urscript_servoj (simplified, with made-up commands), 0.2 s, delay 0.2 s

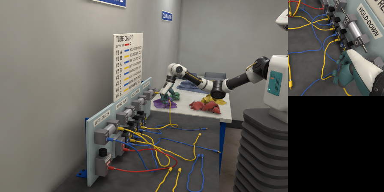R joints 28 48 90 57 -102 -5, 450 -470 1034, -35 5 -93, 92 18 -34, 10, tips 17 29 107, 18 65 108, 6 43 74, -10 40 66, -21 39 60. Torso joints 425. Base. Camera 875 1066 1510, -16 -95 -26, -99 15 3
servoj([0.4965, 0.8336, 1.5701, 0.9874, -1.7789, -0.0866])
rq_move(229)
set_thumb([0.017, 0.029, 0.107])
set_index([0.018, 0.065, 0.108])
set_middle([0.006, 0.043, 0.074])
set_ring([-0.010, 0.040, 0.066])
set_little([-0.021, 0.039, 0.060])
set_torso([0.425])
set_base([0.000, 0.000, 0.0000])

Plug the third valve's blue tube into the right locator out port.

servoj([0.4577, 0.8727, 1.5731, 1.0823, -1.7632, -0.1610])
set_thumb([0.018, 0.029, 0.106])
set_middle([0.006, 0.043, 0.075])
set_little([-0.021, 0.039, 0.059])
set_base([0.000, 0.000, 0.0003])
